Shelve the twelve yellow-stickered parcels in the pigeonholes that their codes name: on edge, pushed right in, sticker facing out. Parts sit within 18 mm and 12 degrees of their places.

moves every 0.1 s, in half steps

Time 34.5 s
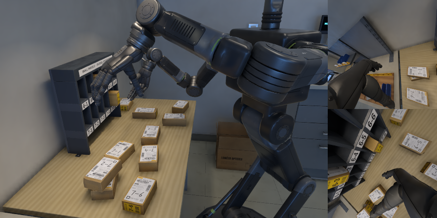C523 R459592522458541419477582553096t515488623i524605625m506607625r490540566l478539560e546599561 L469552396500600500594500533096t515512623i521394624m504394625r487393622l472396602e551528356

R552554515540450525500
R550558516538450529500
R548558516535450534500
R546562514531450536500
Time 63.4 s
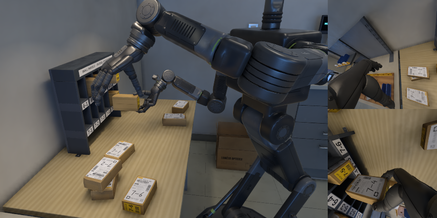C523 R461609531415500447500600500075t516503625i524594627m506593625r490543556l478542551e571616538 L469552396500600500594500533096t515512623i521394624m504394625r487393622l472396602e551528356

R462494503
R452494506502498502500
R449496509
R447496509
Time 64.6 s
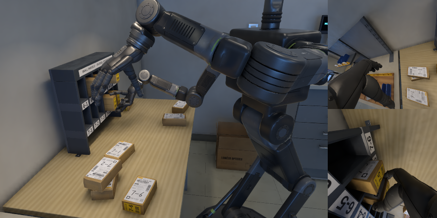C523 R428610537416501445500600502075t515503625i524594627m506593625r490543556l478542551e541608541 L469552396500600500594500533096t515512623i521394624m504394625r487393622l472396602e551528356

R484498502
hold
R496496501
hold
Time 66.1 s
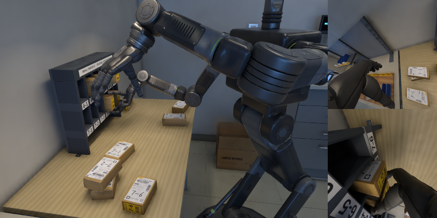C523 R428611537416501446500600502096t515491624i523604625m506604625r490541559l478540553e541607541 L469552396500600500594500533096t515512623i521394624m504394625r487393622l472396602e551528356

R556494493504496501500
R574492480516486500500i500501500r500500504l500500503
R580490465528476500500r500500502l500500502e556508529
R573490440539468503500r500500502
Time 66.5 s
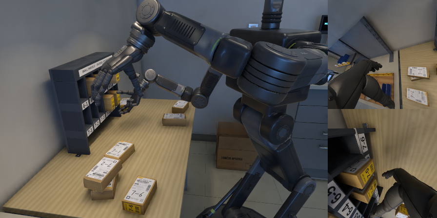C523 R441610533421507439499599513096t515488623i524606624m506606625r490541564l478540558e551610544 L469552396500600500594500533096t515512623i521394624m504394625r487393622l472396602e551528356

R562490417545462504500
R543490398549458508500l501500501
R530492387552456511500
R517492381551456518500
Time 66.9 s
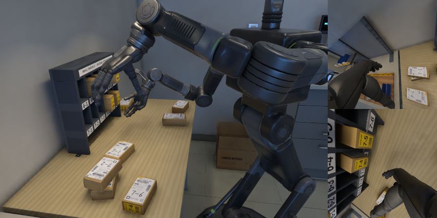C523 R451610513439528425486589544096t515488623i524606624m506606625r490541566l479539559e553610547 L469552396500600500594500533096t515512623i521394624m504394625r487393622l472396602e551528356

R510494380549456522500
R504496378546456524500e461490491
R502498379544456529500
R498500379541456533500
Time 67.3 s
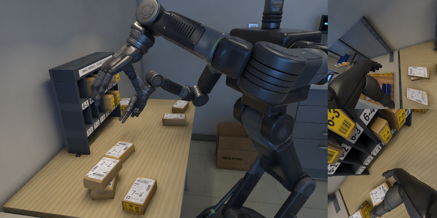C523 R453610488457545422456565562096t515488623i524606624m506606625r490541566l479539559e546608545 L469552396500600500594500533096t515512623i521394624m504394625r487393622l472396602e551527356

R496504377539456535500
R492508378535458540500
R490514380530458543500e471498465
R489526386526456545500e478498471
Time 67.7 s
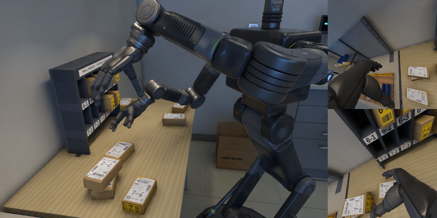C523 R451613463467555423424532556096t515488623i524606624m506606625r490541566l479539559e539608537 L469552396500600500594500533096t515512623i521394624m504394625r487393622l472396602e551528356

R489534397522458546500e482500472
R492538420517466538500
R493536446512474529500
R497524474504486518500
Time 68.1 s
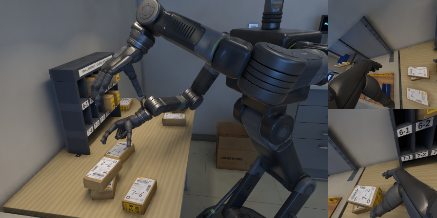C523 R449621445472558424407503536096t515488623i524606624m506606625r490541566l479539559e536608533 L469552396500600500594500533096t515512623i521394624m504394625r487393622l472396602e551528356

R501512490501494508500
hold
hold
hold
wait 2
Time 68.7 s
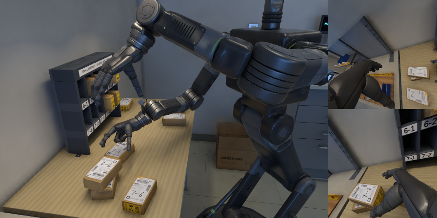C523 R449622444472557423406499534096t515488623i524606624m506606625r490541566l479539559e537608532 L469552396500600500594500533096t515512623i521394624m504394625r487393622l472396602e551528356

R500498502
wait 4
R501504494
R498514486
R495524476
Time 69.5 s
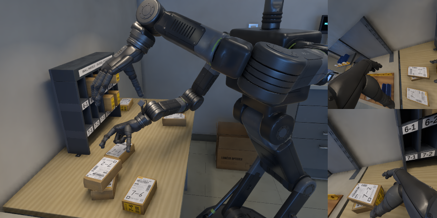C523 R448624443472557423406499534096t515488623i524606624m506606625r490541566l479539559e537608531 L469552396500600500594500533096t515512623i521394624m504394625r487393622l472396602e551528356

R490530471
R490534467
R492532467
R495526474
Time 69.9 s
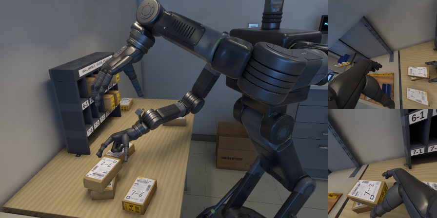C523 R446631436472557423406499534096t515488623i524606624m506606625r490541566l479539559e537609523 L469552396500600500594500533096t515512623i521394624m504394625r487393622l472396602e551528356

R496518482
R497510492
R499504496
hold
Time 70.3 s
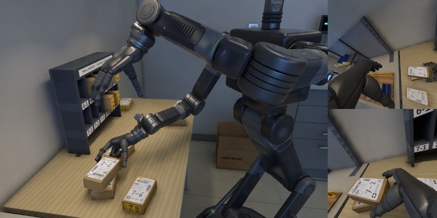C523 R445634434472557423406499534096t515488623i524606624m506606625r490541566l479539559e537610520 L469552396500600500594500533096t515512623i521394624m504394625r487393622l472396602e551528356

hold
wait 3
Rt500508501i500493501m500497500
Rt500514501i500488501m500491500
Rt500516501i500486501m500488500
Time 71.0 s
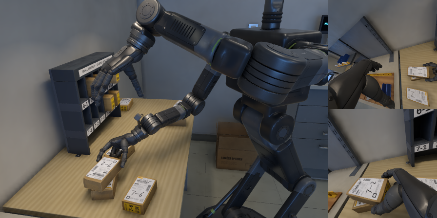C523 R445634434472557423406499534085t515498624i524596625m506600625r490541566l479539559e537610519 L469552396500600500594500533096t515512623i521394624m504394625r487393622l472396602e551528356

Rt500514500i500488500m500488500
Ri500488500m500488500
Rt500499500i500501500m500488500
Rt500509501i500498501m500499500
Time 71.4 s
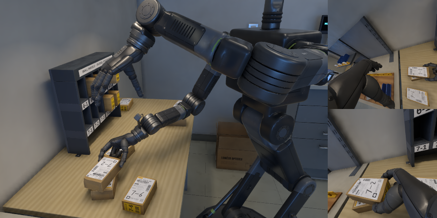C523 R445634434472557423406499534075t515501624i524591625m506589626r490541566l479539559e537610519 L469552396500600500594500533096t515512623i521394624m504394625r487393622l472396602e551528356

Rt501520500i499494501m500498500r500500498l500500498
Rt501530498i499489500m500494499r500500497
Rt501526498i499488500m500490499l501500497
R500496502t501524498i499487500m500489499r500500497
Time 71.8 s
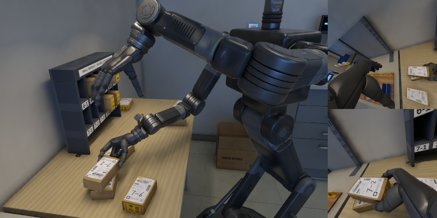C523 R445634434472557423406499534071t515506624i524592625m506592625r490541563l479539557e537610519 L469552396500600500594500533096t515512623i521394624m504394625r487393622l472396602e551528356

R500486502500502500500t501522498i499486500r500500497l501500498e493496505
R503474504497504496500l500500498
R506458511494512489500t502523498r500500497l500500498
R511450523489520479500
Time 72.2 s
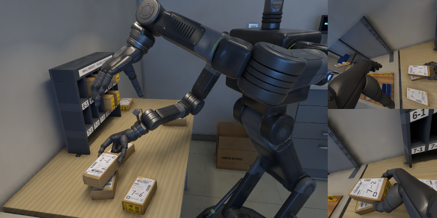C523 R446628435470557423408506539071t514506624i523591625m506592625r490540560l479539554e536609520 L469552396500600500594500533096t515512623i521394624m504394625r487393622l472396602e551528356

R519448538484530470500i500488500r500501497l500501498
R523456551479536464500e516506500
R526462561475540461500e508502515
R527470565471542463500r499501498l500501498e510504517
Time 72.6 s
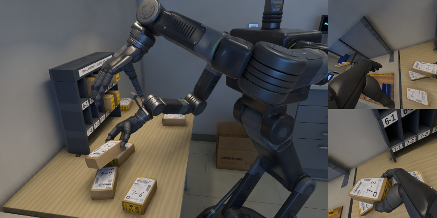C523 R450620446464553423426535558071t514506624i524592625m506592625r490541557l479540552e538610521 L469552396500600500594500533096t515512623i521394624m504394625r487393622l472396602e551527356

R527474571467544464500
R527478571465542466500e531512506
R526480573462544469500e529510518
R524482574458544471500e527508525
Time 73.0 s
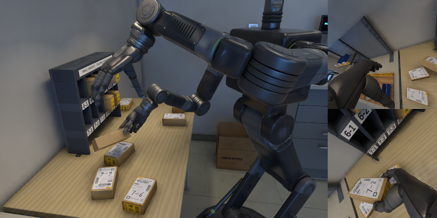C523 R455615460452543424457564563071t514506624i524592625m506592625r490542556l478541551e544612524 L469552396500600500594500533096t515512623i521394624m504394625r487393622l472396602e551528356

R522484574456542475500e538512515
R522484574457542479500e547516504
R520488572455542482500e548514510
R516488573454544486500e543508523
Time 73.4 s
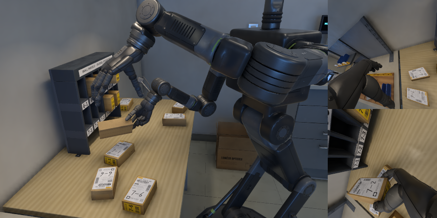C523 R458612476435528429486587548071t515506624i524592625m506592625r490542556l478541551e553615526 L469552396500600500594500533096t515512623i521394624m504394625r487393622l472396602e551528356

R510488575452544490500e546508516
R501490572453544494500e550510496
R488492566453542496500
R479492557454540500500
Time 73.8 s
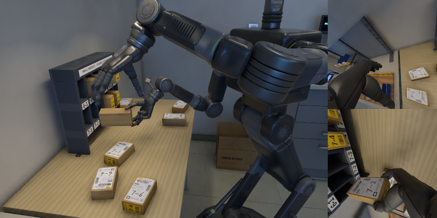C523 R456610491416510446501598517071t515506624i524592625m506592625r490542556l478541551e562617527 L469552396500600500594500533096t515512623i521394624m504394625r487393622l472396602e551528356

R475496542462534503500
R477498525474524503500
R486496514486514502500
R493496507492508501500
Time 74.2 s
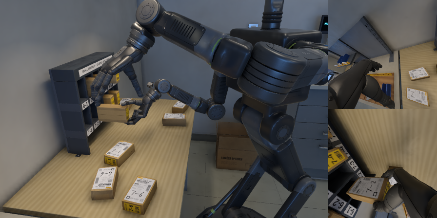C523 R452609496409501459501600500071t515506624i524592625m506592625r490542556l478541551e564618520 L469552396500600500594500533096t515512623i521394624m504394625r487393622l472396602e551528356

hold
R502498500500500502500
hold
hold
R500496500
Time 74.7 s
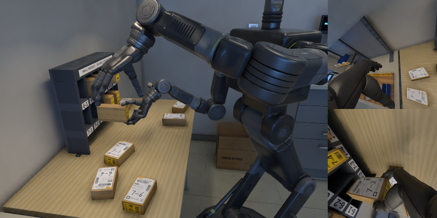C523 R451609497409500459500600500071t515506624i524592625m506592625r490542556l478541551e564618520 L469552396500600500594500533096t515512623i521394624m504394625r487393622l472396602e551528356

R496496501
R488496502
R476496503500498502500
R462496505
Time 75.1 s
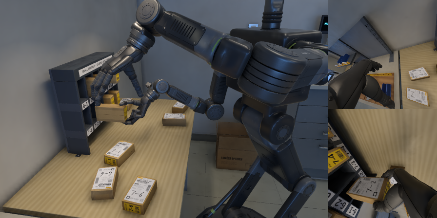C523 R448609497409500459500600500071t515506624i524592625m506592625r490542556l478541551e562618520 L469552396500600500594500533096t515512623i521394624m504394625r487393622l472396602e551528356

R453498510502498500500e453490514
R447498511t502523498i499487500r500501500e449488513
R445500511e449486509
R443502511
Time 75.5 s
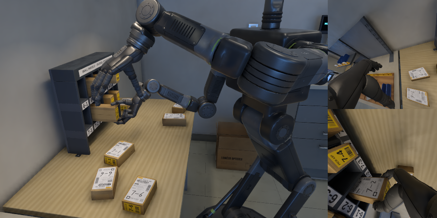C523 R437609498409500458500600501071t516506624i524592625m506592625r490542556l478541551e552615522 L469552396500600500594500533096t515512623i521394624m504394625r487393622l472396602e551528356

R441502512
R443502511
R451500510
R461500509
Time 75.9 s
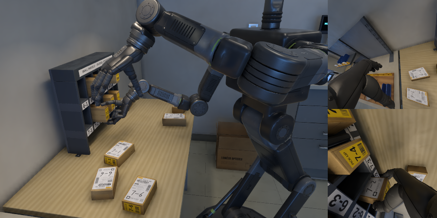C523 R425610501409500458500600501071t516506624i524592625m506592625r490543556l478541551e542612522 L469552396500600500594500533096t515512623i521394624m504394625r487393622l472396602e551528356

R472500506
R484500504
R494498501
hold
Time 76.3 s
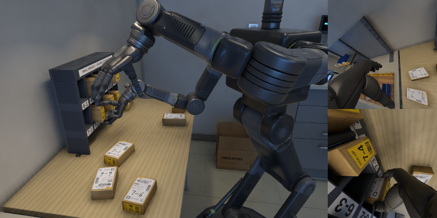C523 R421611502409500458500600501071t515506624i524592625m506592625r490543556l478541551e538610522 L469552396500600500594500533096t515512623i521394624m504394625r487393622l472396602e551528356

R498498500
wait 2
Rt500512500i500493501m500495500
R500500500t501500500i501500500m500499500
Rt500499500i500501500m500501500
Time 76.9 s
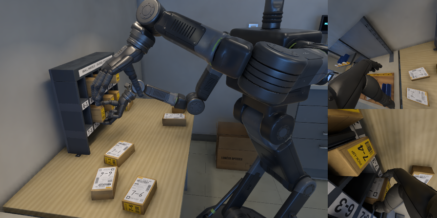C523 R421611502409500458500600501074t515504624i524593625m506593625r490543556l478541551e538610522 L469552396500600500594500533096t515512623i521394624m504394625r487393622l472396602e551528356

R502502500t500499500i500502500m500502500
Rt500499500i500502500m500502500
R506500499t501498500i500502500m500502500
R512500498t501491500i500507500m500508500r500500503l500500502
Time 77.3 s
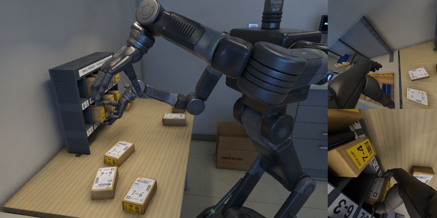C523 R421612502409500458500600501080t515501624i524596625m506595625r490543556l478541551e539610522 L469552396500600500594500533096t515512623i521394624m504394625r487393622l472396602e551528356

R522498499t501484498i500507500m500512500r500499504l500499503
R538494499500498500500t500487498i500505500r500498507l501498506e524510511
R550488497504494497500t500494499i500504500l500499504e529512518
R552482495513482492500i500504499r500500503l500500503
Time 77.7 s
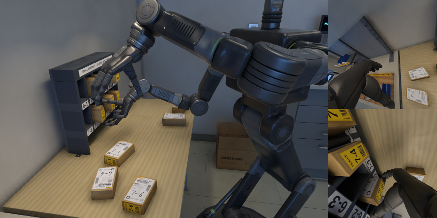C523 R429611501411503455502600503096t515486623i524604625m506606625r490541563l478540557e543612524 L469552396500600500594500533096t515512623i521394624m504394625r487393622l472396602e551528356

R547478492521468487500r500500502l500500502
R539476487528456482500t500501500r500500502
R534478479536448479500
R527482472540444481500r500500502l501500501
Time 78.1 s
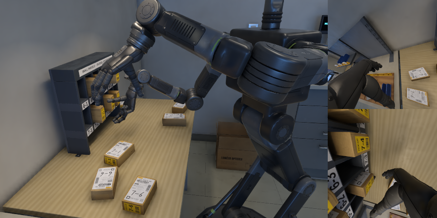C523 R438607497430525433510596526096t515487623i524606624m506607625r490541565l478539558e538609533 L469552396500600500594500533096t515512623i521394624m504394625r487393622l472396602e551528356

R522490465540442483500
R517498459543444486500
R513502458543444488500l500500501
R511508458543444492500
